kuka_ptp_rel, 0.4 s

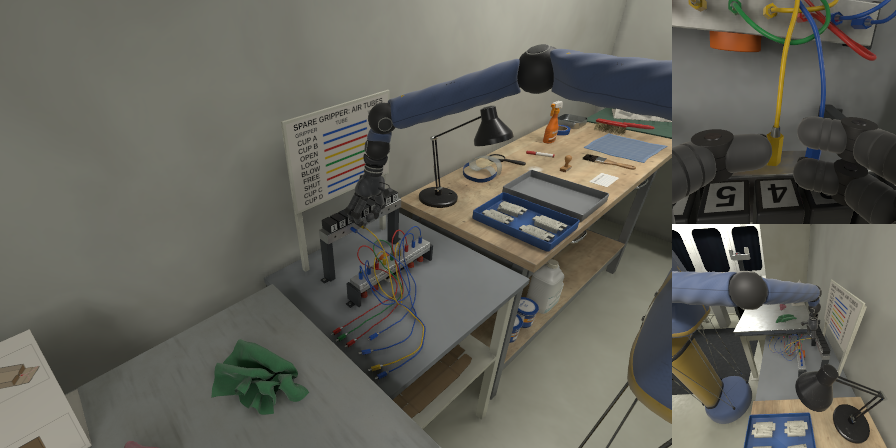R joints 91 23 -109 70 -63 10 53, 953 -126 216, 7 18 -98, 6 98 18, 15, tips 0 -20 158, 15 18 160, -15 18 160. Torso joints 938. Base. Camera 176 684 941, 63 -55 -54, -69 -72 -7

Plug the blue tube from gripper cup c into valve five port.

PTP_REL {A1 2.51, A2 -1.40, A3 -0.45, A4 9.68, A5 -1.27, A6 -2.66, A7 -0.29}
GRIP(15.4)
SET_thumb({thumb_x 0.0, thumb_y 1.0, thumb_z 0.3})
SET_torso({t1 -2.8})
